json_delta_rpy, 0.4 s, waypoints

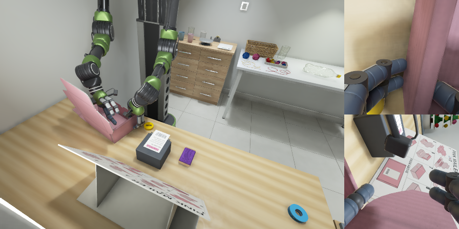R 636 197 151, 36 87 -35, 13 32 94, 66, tips 0 -42 145, 12 41 147, -12 41 146. L 535 230 28, 10 -3 -99, -17 -99 2, 6, tips 0 20 144, 12 -2 145, -12 -4 145. Base. Camera 1028 608 619, -72 -26 -64, -39 92 7

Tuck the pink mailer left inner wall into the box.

{"right": {"position": {"x": 5.0, "y": 25.5, "z": -24.1}, "rotation": {"roll": 0.1, "pitch": -0.1, "yaw": -0.2}, "thumb": {"thumb_x": 0.0, "thumb_y": -0.3, "thumb_z": 0.3}, "index": {"index_x": 0.0, "index_y": -0.2, "index_z": 0.1}, "middle": {"middle_x": 0.0, "middle_y": -0.7, "middle_z": 0.2}}, "left": {"position": {"x": 0.2, "y": -0.3, "z": 0.0}, "rotation": {"roll": -0.3, "pitch": -0.1, "yaw": 0.0}, "grip": 0.00, "thumb": {"thumb_x": 0.0, "thumb_y": -5.1, "thumb_z": -1.1}, "index": {"index_x": 0.0, "index_y": 4.6, "index_z": -1.6}, "middle": {"middle_x": 0.0, "middle_y": 4.1, "middle_z": -2.0}}, "base": {"forward": 0.1, "left": 0.1, "turn_left": 0.0}}
